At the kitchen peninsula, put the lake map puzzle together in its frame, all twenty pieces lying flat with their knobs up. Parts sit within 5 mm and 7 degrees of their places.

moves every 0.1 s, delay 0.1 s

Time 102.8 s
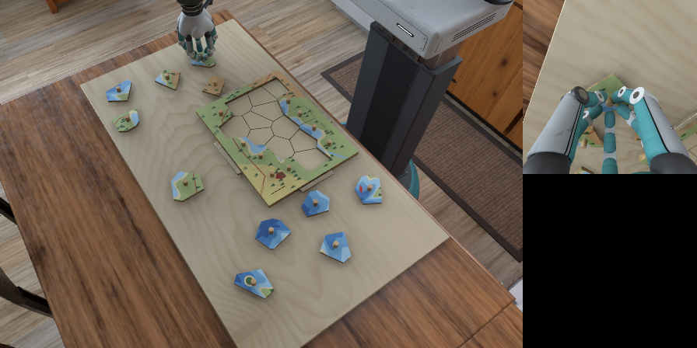C558 R451715490500600500524500403024t500480647i519494646m512516646r488516647l481494647e515574490

hold
R501500500
hold
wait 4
R502499499
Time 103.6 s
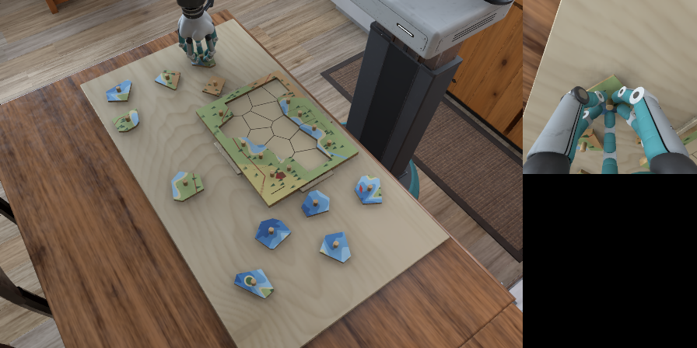C558 R451716489500600500524500403024t500480647i519494646m512516646r488516647l481494647e515574489

hold
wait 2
Rt500503500i498501500m499498500r502497500l503501500
R501500500t500506500i496502500m497497500r503495500l505502500
Rm497497500r504495500
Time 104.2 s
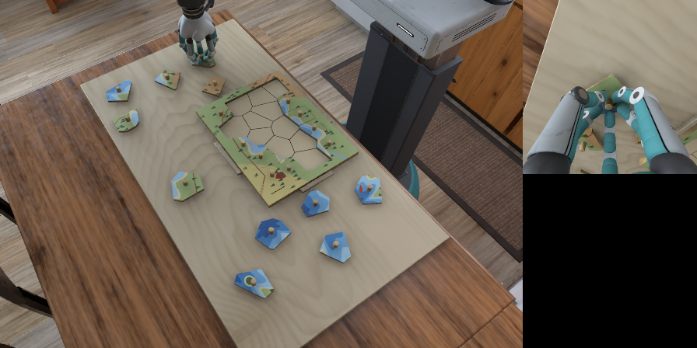C558 R451716489500600500523500403022t500482647i518494646m511515646r489515647l482494647e515574489

Rt500506499i496501500m497496500r504495499l505502499
Rt500506500i495501500m497496500r504495499l505502500
Rt500505500m497496500r504495500l505502500
Rt500499500i495502500m497496500r500499500l505501500
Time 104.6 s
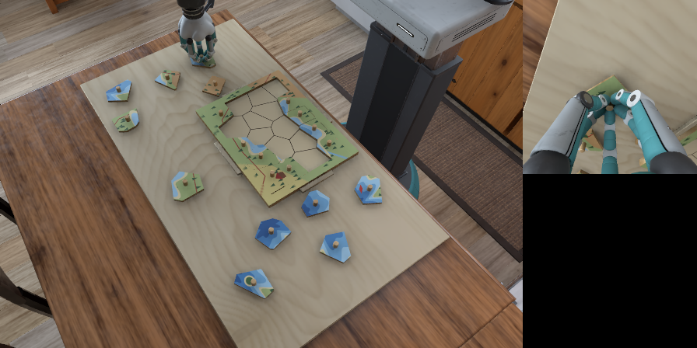C558 R451717489500600500523500403011t500488647i514495647m508512647r492511647l487496647e515574489

Rt500499499i495502500m500499500l501500500
Rt500504498i498501498m498498498r503495497l503501498
Rt500508497i494502495m496494495r506491495l508503495
R501497501t500508497i493502495m495493496r507491495l509503495
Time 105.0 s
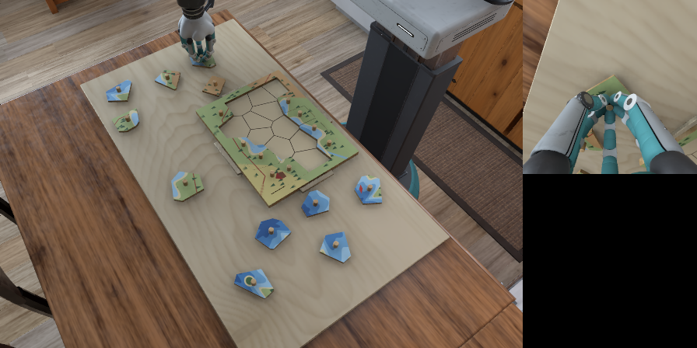C558 R451717489500600500524500403009t500488647i512496647m507510647r493510648l488496647e515574489

R501493500m495493496
R502487498500501500500
R506483495500504500500
R514481485500513500500
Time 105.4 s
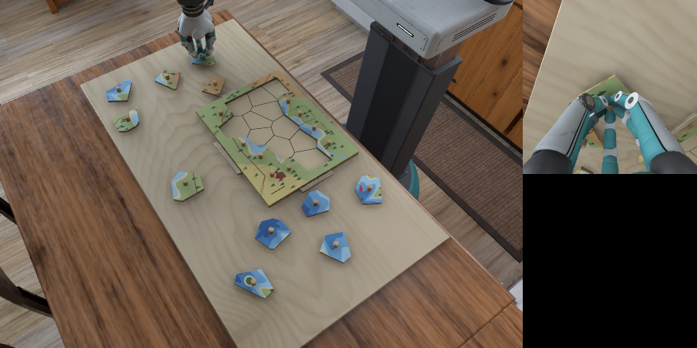C558 R451713489500600500522500402008t500489647i512496647m507510647r493510648l489496647e518571489

R523482473500522500500
R532485463500531500500
R537488457500537500500t500508496i492503496m494492495r507490494l509503495
R539490455500538500500t500509495i491503495m494491494r507489493l510503494
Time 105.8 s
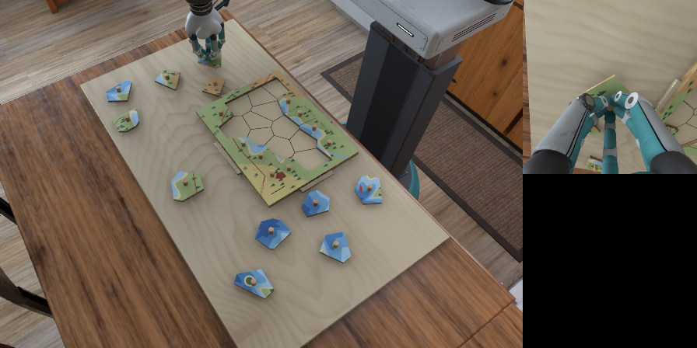C558 R462706476500600500484500401008t500489647i512496647m507510647r493510648l489496647e526562481

R539492455500538499500
R538494456499538499500
R538495456499538500500
R537496456499537500500
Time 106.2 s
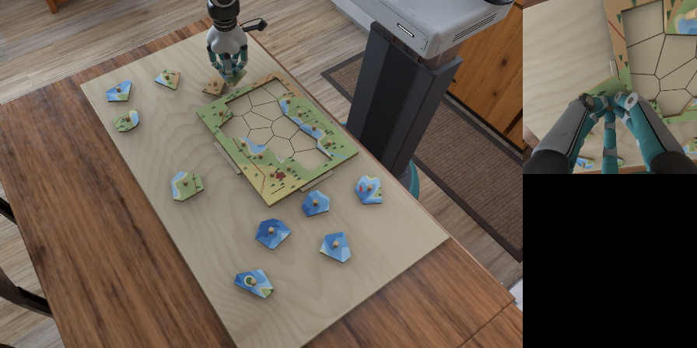C558 R477703458500600501438500421007t500489647i511496647m507510647r493510648l489496647e533557474

R537497457499537499500
R536498458499537499500
R536499458499536500500
R536500458499536500500
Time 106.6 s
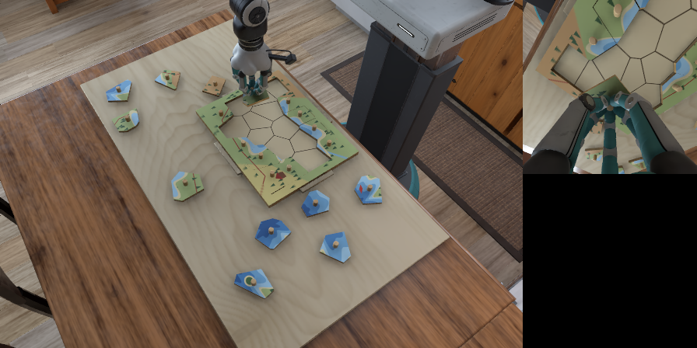C558 R493702438500600500406500467007t500489647i511496647m507510647r493510648l489496647e542554465

R536501458499537499500i492503495r508489492l509503495
R536502458499537499500
R535503458499536500500
R535504458499536500500
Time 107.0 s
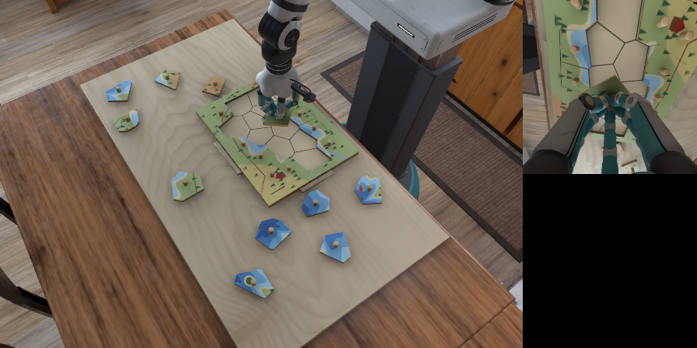C558 R509703419500600500402500522007t500489647i511496647m507510647r494510648l489496647e549553455

R534506460499535499500
R530509465499531499500
R524511472499525500500
R516513482499517500500t501510494i493503496
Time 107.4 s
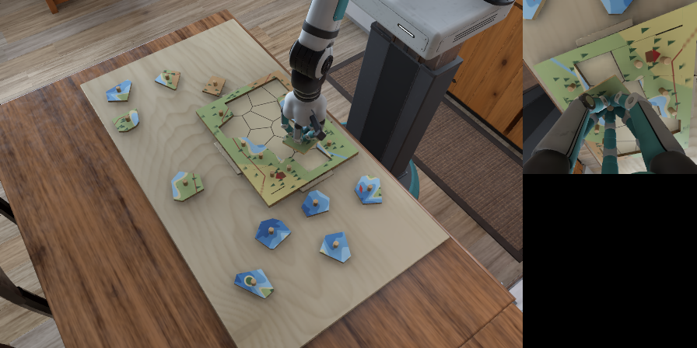C558 R524706402500600500426500567007t500489647i511496646m507510647r494510648l489496647e555556445

R508512491499509499500
R503509497500504499500
R501506500
R501503501499500500500
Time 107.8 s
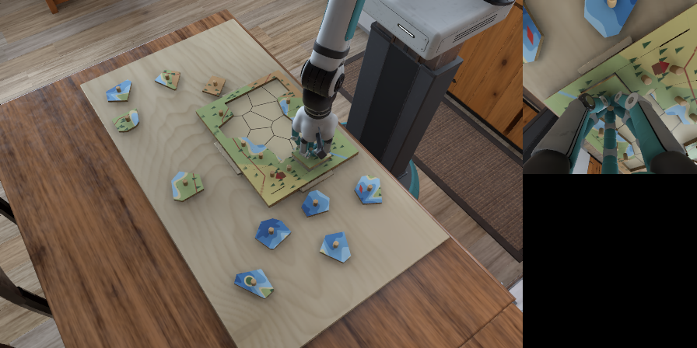C558 R528711396500600501438500579007t500489647i511497647m507510647r494510648l489496647e555560439

hold
R500499502
hold
hold
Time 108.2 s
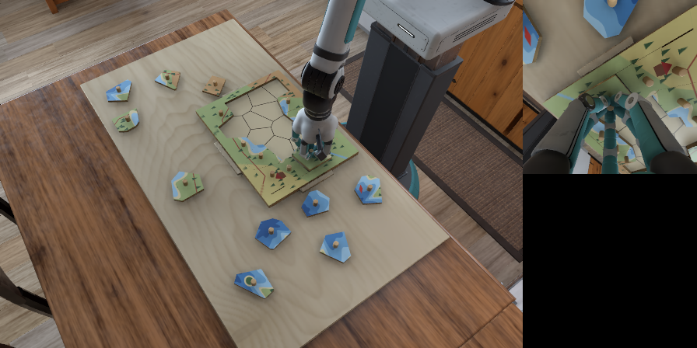C558 R528712396500600500438500579007t500489647i511497647m507510647r494510648l489496647e555561438

hold
Rt501510495r508488492
hold
R499499502
hold
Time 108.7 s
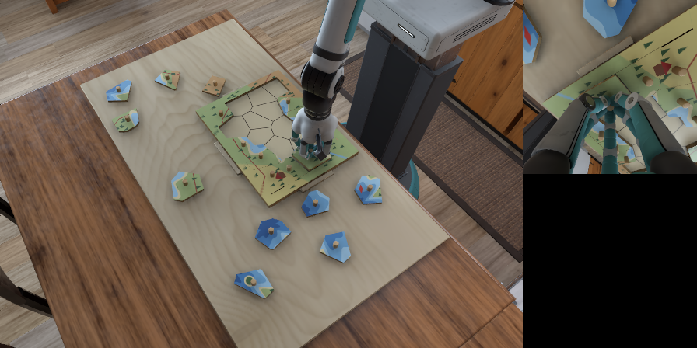C558 R528712396500600500438500579007t500489647i511496647m507510647r494510648l489496647e555561438

R500499502
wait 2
R501500502500499500500
R501500502501498500500
R501501502
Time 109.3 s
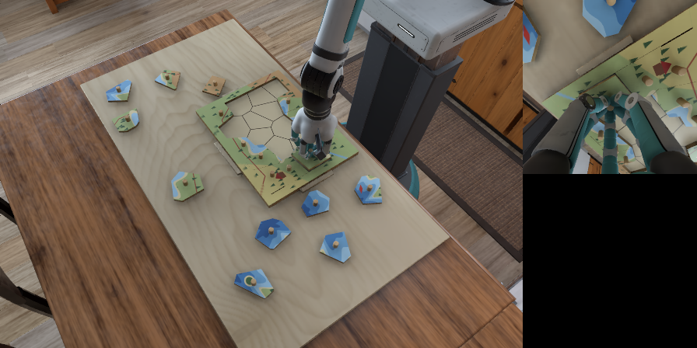C558 R528712396500600500438500578007t500489647i511497647m507510647r494510648l489496647e555561439

R501501501
R500503501
R500504501
R501504501t501510494m493492494r509487491l508503496
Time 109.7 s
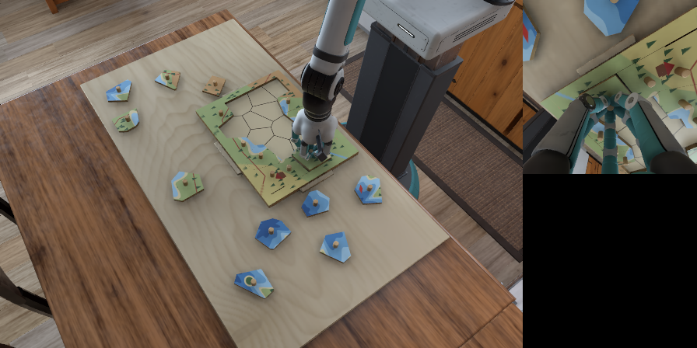C558 R528714396500600501437499578007t500489647i511497647m507510647r494510648l489496647e554562438

R501502501
R501501501
hold
R500500501
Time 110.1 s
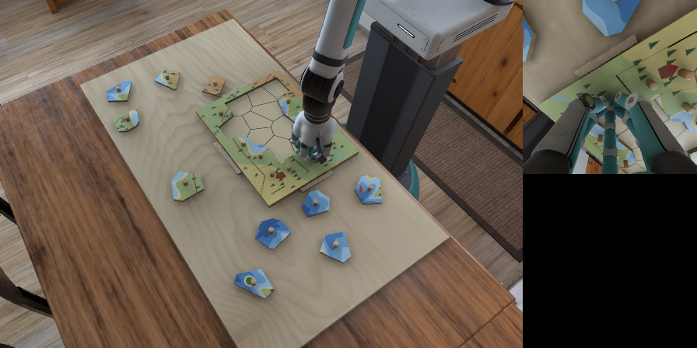C558 R528715396500600501437499578007t500489647i511497647m507510647r494510648l489497647e554563437

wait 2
R500500502t501505498i496501499m497496498r505493496l504501498
R500501502t500501500i499500500m500499500r500499500l501500500
Rt500499500i501500500m500501500r500501500l499500500
hold
Rt500499499i501500499m500501499r500501499l499500499
Ri501500499m501501499r499501499l499500499
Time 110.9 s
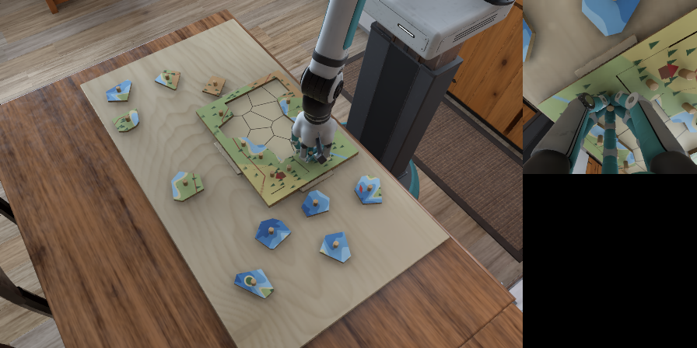C558 R528715396500600501437500578010t500487648i513496647m508511647r493511648l488496648e554563437

Rt500495499i505499499m503504499r497505499l495498499
Rt500491499i507498500m505507500r494508499l492497500
Rm503505500r495506499l494498500
Rt500497500i503499500m501502500r498502500
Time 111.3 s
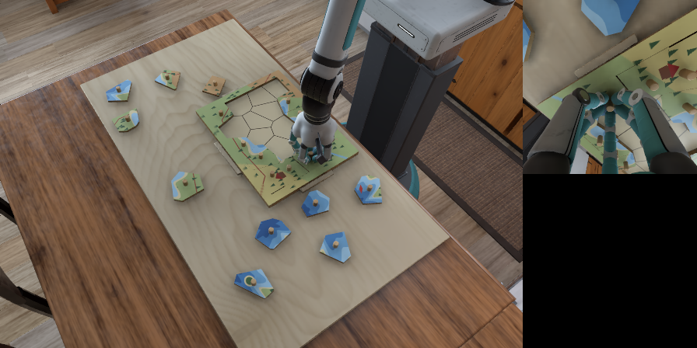C558 R528716396500600501437499578025t500480646i519495646m512516646r489517646l482494647e554563436

R501498501i500499500
R501495501
R500492501
R500486499499498500500
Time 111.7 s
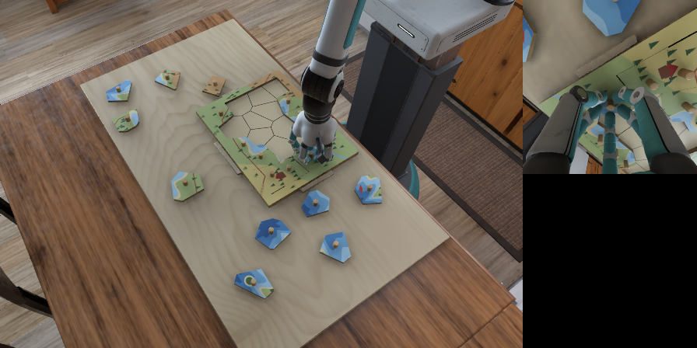C558 R528714396500600501437499578024t500480646i519494646m512516646r488516646l481494647e554562437

R501482493499495500500
R504482479500487500500
R506484465500478500500
R508489457500473500500
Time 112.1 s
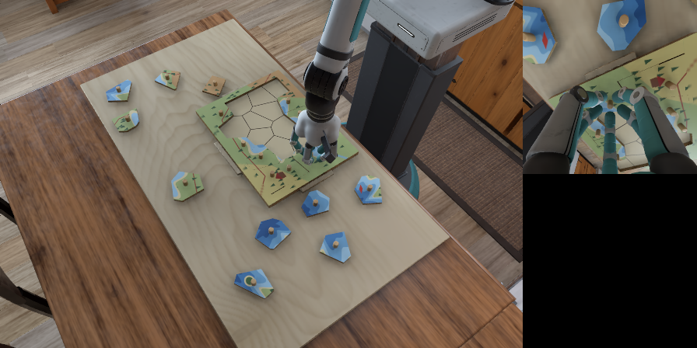C558 R530707387500600500423500564024t500480646i519494646m512516646r488516646l481494647e558560437

R508493455500472500500
R508495454500471500500
R508497454499471500500
R508499454499471500500
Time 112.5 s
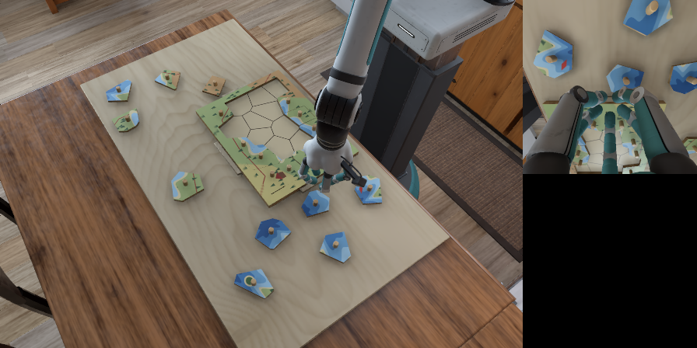C558 R533705369500600501405499530024t500480646i519494646m512516646r488516646l481494647e560565431

R508501454499471500500
R508504454499471500500
R508507456499472500500
R508511459500474500500
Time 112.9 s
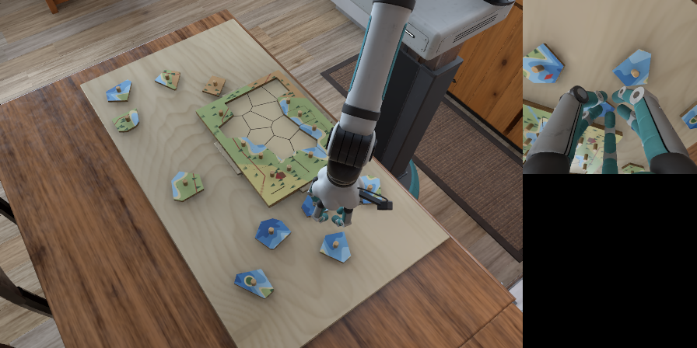C558 R536707348500600500401500486024t500480646i519494646m512516646r488516646l481494647e562575421

R506514466500479500500
R503516480499487500500
R501515493
R501511500499499500500
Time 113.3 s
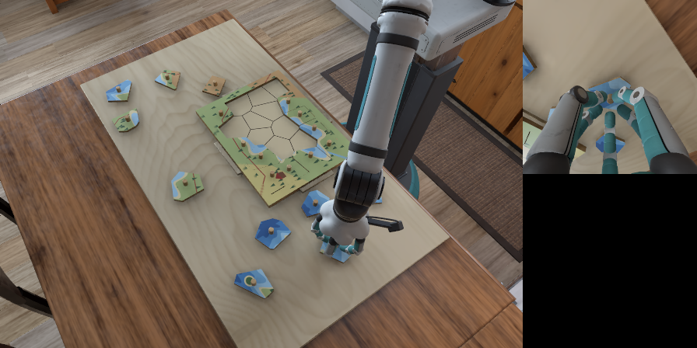C558 R538714335500600501408500460024t500480646i519494646m512516646r488516646l481494647e563589412

R501506502
R500502501
R500501502
hold
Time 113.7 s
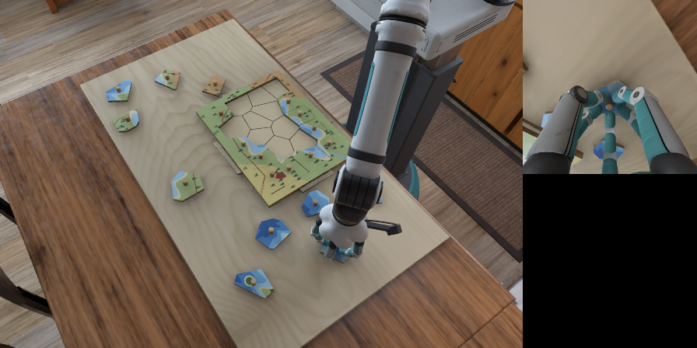C558 R538716335500600500408500460024t500480646i519494646m512516646r488516646l481494647e563591412

hold
R500499501l501500500
Rt500504500i497501500m498497500r502497500l504501500
Ri496502500r502496500l505502500
R501499502t500505500m498497500r503496500l505502500
